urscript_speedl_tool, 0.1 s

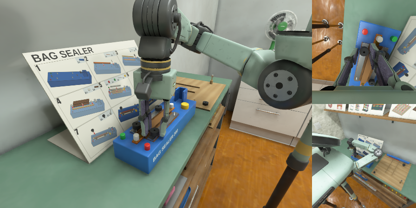R -3 234 335, -1 100 0, -95 -1 31, 30. Base. Camera 323, 0 45 89, 100 0 0

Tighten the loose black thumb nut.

speedl(in_tool([-0.010, -0.001, -0.005, 0.00, 0.04, -2.20]), a=5)
rq_move(190)
set_base([0.000, 0.000, 0.00])
